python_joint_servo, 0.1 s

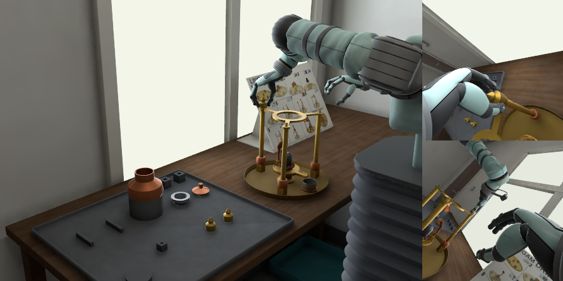R joints 46 87 -77 108 28 38 30, 440 -250 242, 34 62 -71, 46 55 70, 44, tips 12 11 105, 20 68 106, 6 67 105. L joints 102 14 -99 64 110 -107 156, 552 -2 248, 0 0 -100, -65 -76 0, 21, tips 13 -23 104, 20 -56 105, 6 -57 105. Torso joints 328. Base. Camera -377 1195 698, 65 -67 -36, -72 -70 0
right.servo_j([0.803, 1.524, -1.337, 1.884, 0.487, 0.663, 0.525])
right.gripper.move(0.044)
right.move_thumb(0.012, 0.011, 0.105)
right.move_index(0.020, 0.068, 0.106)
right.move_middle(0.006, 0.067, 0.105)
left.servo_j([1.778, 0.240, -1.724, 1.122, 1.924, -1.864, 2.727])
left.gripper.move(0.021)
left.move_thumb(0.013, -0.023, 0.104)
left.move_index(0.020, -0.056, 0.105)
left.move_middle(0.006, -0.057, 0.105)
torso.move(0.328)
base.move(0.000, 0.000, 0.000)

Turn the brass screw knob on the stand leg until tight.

right.servo_j([0.803, 1.524, -1.337, 1.885, 0.488, 0.661, 0.524])
left.servo_j([1.764, 0.301, -1.699, 1.228, 1.809, -1.788, 2.609])
left.gripper.move(0.006)
left.move_thumb(0.013, -0.028, 0.104)
left.move_index(0.019, -0.053, 0.105)
left.move_middle(0.006, -0.055, 0.104)
